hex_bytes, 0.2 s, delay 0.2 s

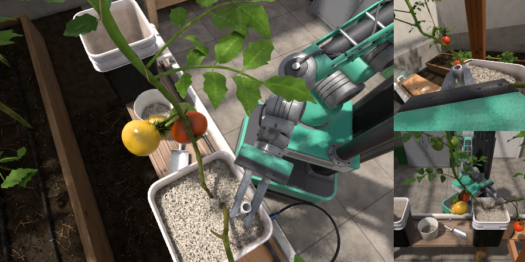R 106 486 29, -41 27 -87, -90 0 43, 21. Camera 886, 2 91 42, 100 -3 0

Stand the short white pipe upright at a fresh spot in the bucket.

8B77F77C3800800800FF6
